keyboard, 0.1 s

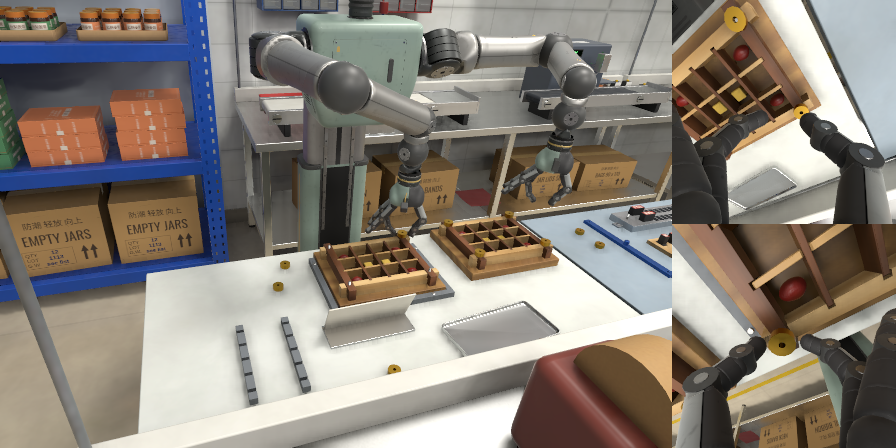R 210 636 1071, 0 100 1, -99 0 15, 32, tips 0 -26 145, 23 92 138, 0 23 146, -23 89 140. L 595 543 1114, 0 100 0, 94 0 -35, 30, tips 0 24 145, 23 -101 131, 0 -23 147, -23 -103 129. Base. Camera 713, 2 50 86, 100 -4 0

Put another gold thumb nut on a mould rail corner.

R> a4 r8 s2 ring 0 4 -2 L> a14 f2 s2 q2 z7
